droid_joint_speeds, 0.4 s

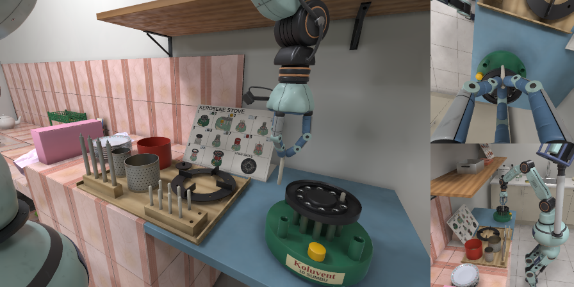R joints 36 27 97 6 50 -22, 410 -295 246, 0 1 -100, 96 -29 0, 4, tips 0 -9 146, 9 5 145, -9 5 146. Torso joints 288. Base. Camera -50 -365 406, 83 45 -32, 48 -88 1

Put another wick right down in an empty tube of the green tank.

[0.18, 0.45, -0.94, -0.01, 0.50, -0.13, 1.00, 0.000, 0.000, 0.000, 0.000, 0.000, 0.000, 0.000, 0.000, 0.000, 0.000, 0.000, 0.000, 0.000]
